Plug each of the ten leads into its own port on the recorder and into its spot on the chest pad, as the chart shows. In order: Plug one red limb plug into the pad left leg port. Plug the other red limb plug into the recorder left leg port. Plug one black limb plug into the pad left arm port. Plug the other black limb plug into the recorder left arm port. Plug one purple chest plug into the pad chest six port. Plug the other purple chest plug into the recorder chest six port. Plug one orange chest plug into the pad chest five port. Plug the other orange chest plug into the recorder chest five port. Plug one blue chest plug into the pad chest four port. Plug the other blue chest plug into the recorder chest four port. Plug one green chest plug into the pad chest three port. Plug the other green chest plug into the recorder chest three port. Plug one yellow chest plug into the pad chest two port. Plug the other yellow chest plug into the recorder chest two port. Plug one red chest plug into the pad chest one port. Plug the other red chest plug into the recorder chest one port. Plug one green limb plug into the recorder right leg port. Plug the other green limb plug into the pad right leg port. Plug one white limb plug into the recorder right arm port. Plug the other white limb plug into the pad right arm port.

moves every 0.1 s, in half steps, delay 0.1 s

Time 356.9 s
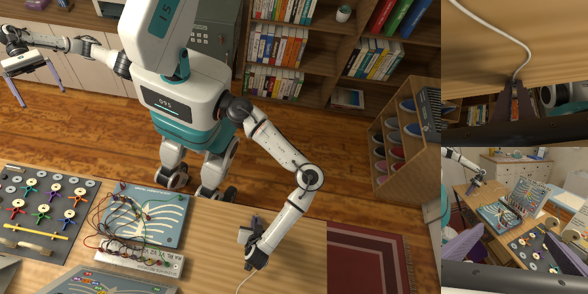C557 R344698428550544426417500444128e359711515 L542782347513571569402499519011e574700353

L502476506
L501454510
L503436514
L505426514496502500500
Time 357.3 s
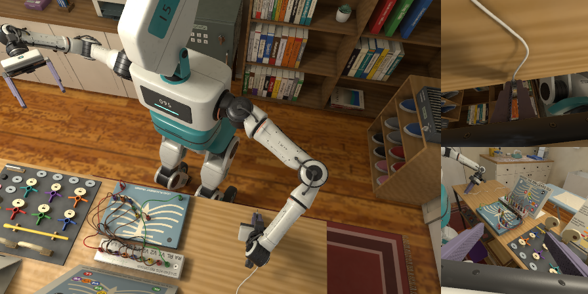C557 R344698428550544426417500444128e359711515 L543775348513571569402500519011e577698355

L503424510492504501500
L502430500486508503500
L503440490482510505500
L501448482475512506500
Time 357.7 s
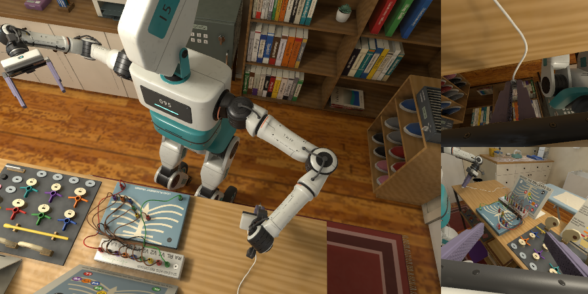C557 R344698428550544426417500444128e359711515 L543761350514577563402500522011e583692362

L502452478471514508500
L500452476471514510500
L500454474471514510500
L500454474471514510500
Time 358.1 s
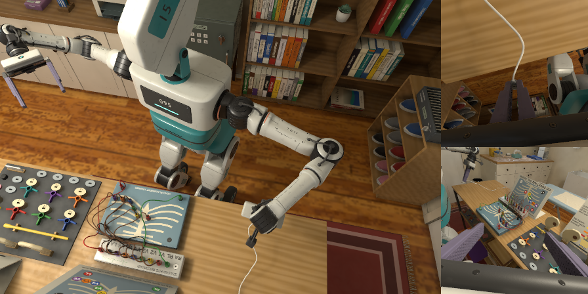C557 R344698428550544426417500444128e359711515 L544749345514590541406500533011e588689369

L498452474471514512500
L498450476471514514500
L498450476471514514500
L496452474471514514500
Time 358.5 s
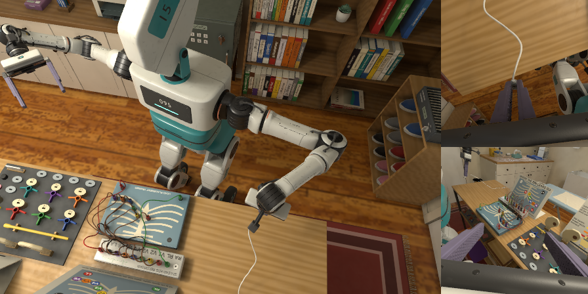C557 R344698428550544426417500444128e359711515 L543739340510597521409500542011e591688375

L496450474473514514500
L496446476475514516500
L496442476475514516500
L496432476477512514500
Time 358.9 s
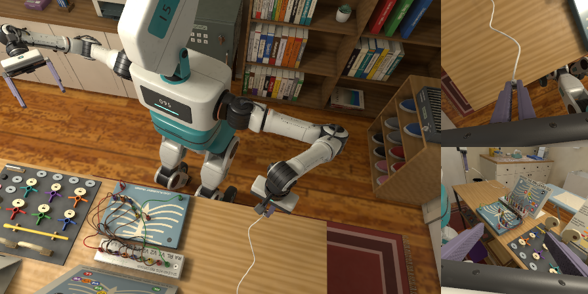C557 R344698428550544426417500444128e359711515 L543726333498600497415500553011e594688382

L498424476479510512500
L498424478485508511500
L498426480489506509500
L499428482489506507500e492486479
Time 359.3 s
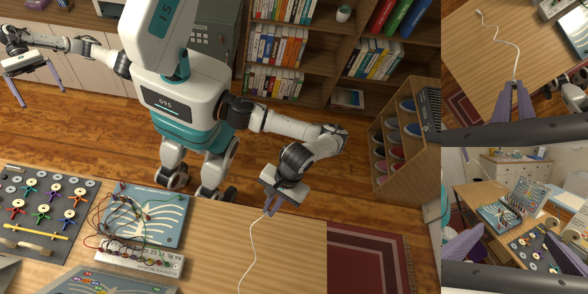C557 R344698428550544426417500444128e359711515 L542710328488598483419500559011e594688382

Re504494504 L499434484489506507500e495474492
Re502498504 L499442486491504507500e498468498
L499446486492504505500e494472498
L499440484492504505500e494472496
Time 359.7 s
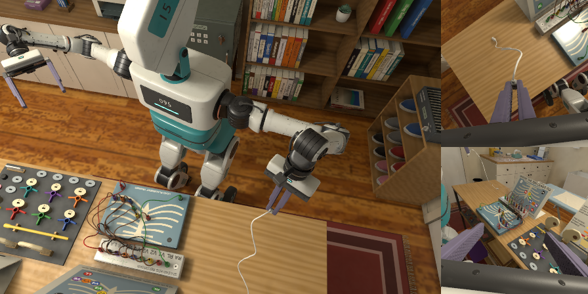C557 R344698428550544426417500444128e359711515 L542696325482596477421500562011e593684379

L499438484491504507500e494466498
L499440486491504507500e499452516
L499430484489506509500e501428540
L498412480487508511500e494406556
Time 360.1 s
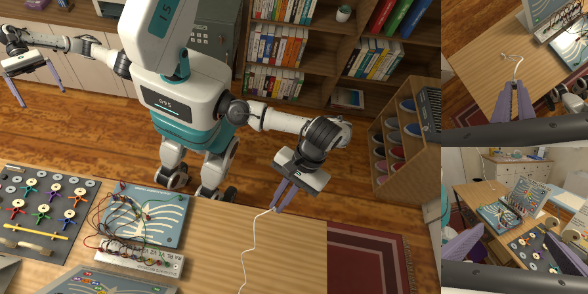C557 R344698428550544426417500444128e359711515 L542683322476593473424500565011e592675380

L498406478485506511500e484404555
L499416482487506511500e481432535
L501434486489506509500
L501460490491504507500
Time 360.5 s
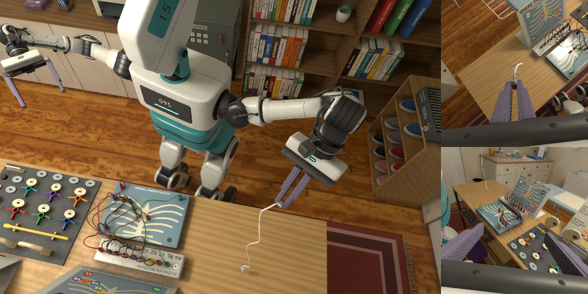C557 R344698428550544426417500444128e359711515 L542664318468588466427500569011e589656390

L500478496
hold
hold
hold
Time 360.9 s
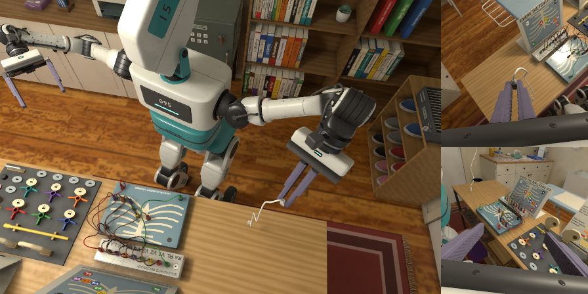C557 R344698428550544426417500444128e359711515 L542660317465587464428500570011e587653390

hold
hold
hold
hold
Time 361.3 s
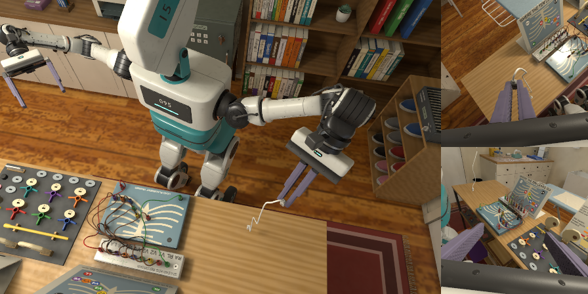C557 R344698428550544426417500444128e359711515 L542660317465587464428500569011e588654390

hold
hold
hold
hold
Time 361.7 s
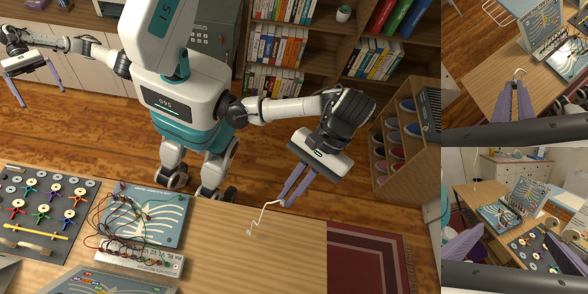C557 R344698428550544426417500444128e359711515 L542660317465587464428500569011e588654390

hold
hold
hold
hold
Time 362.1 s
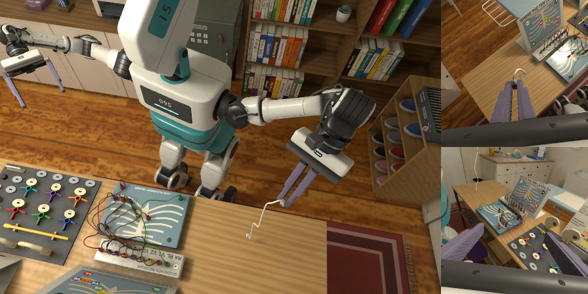C557 R344698428550544426417500444128e359711515 L542660317465587464428500569011e588654390

hold
hold
hold
hold
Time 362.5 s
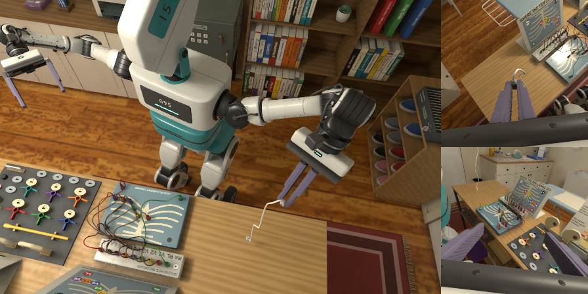C557 R344698428550544426417500444128e359711515 L542660317465587464428500569011e588654390

hold
hold
hold
hold
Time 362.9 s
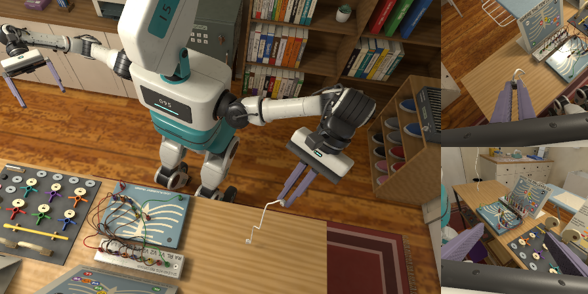C557 R344698428550544426417500444128e359711515 L542660317465587464428500569011e588654390

hold
hold
hold
hold
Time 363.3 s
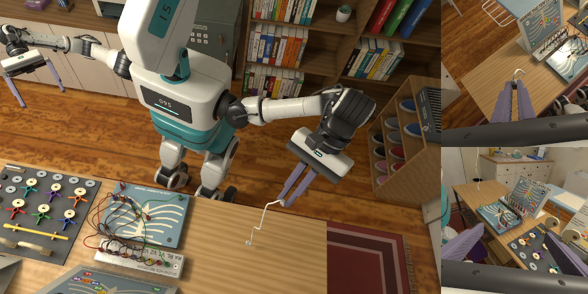C557 R344698428550544426417500444128e359711515 L542660317465587464428500569011e588654390

hold
hold
hold
hold
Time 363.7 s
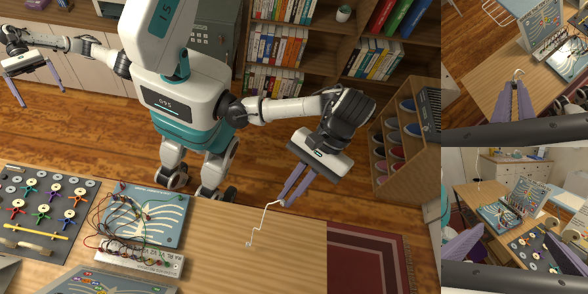C557 R344698428550544426417500444128e359711515 L542660317465587464428500569011e588654390

hold
hold
hold
hold
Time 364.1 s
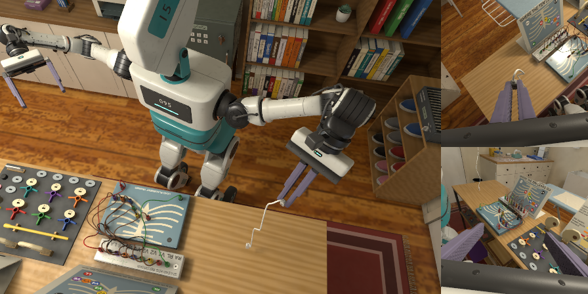C557 R344698428550544426417500444128e359711515 L542660317465587464428500569011e588654390

hold
hold
hold
hold
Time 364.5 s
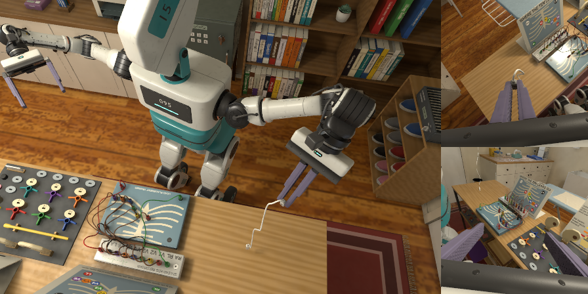C557 R344698428550544426417500444128e359711515 L542660317465587464428500569011e588654390

hold
L492508499498504502500
L480518499498508502500
L462532497498514504500
